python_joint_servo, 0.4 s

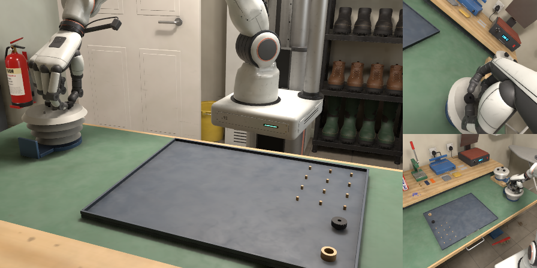R joints 38 21 97 28 49 -87, 620 -297 927, 1 0 -100, 99 16 1, 14, tips 19 40 154, 30 89 158, 9 63 99, -14 59 88, -31 58 79. Torso joints 440. Base. Camera 1359 527 1263, -81 -46 -36, -50 87 0
arm.servo_j([0.669, 0.372, 1.688, 0.497, 0.862, -1.518])
arm.gripper.move(0.014)
arm.move_thumb(0.019, 0.040, 0.154)
arm.move_index(0.030, 0.089, 0.158)
arm.move_middle(0.009, 0.063, 0.099)
arm.move_ring(-0.014, 0.059, 0.088)
arm.move_little(-0.031, 0.058, 0.079)
torso.move(0.440)
base.move(0.000, 0.000, 0.000)

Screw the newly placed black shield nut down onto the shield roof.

arm.gripper.move(0.000)
arm.move_thumb(0.009, 0.053, 0.153)
arm.move_index(0.039, 0.078, 0.156)
arm.move_little(-0.030, 0.058, 0.078)
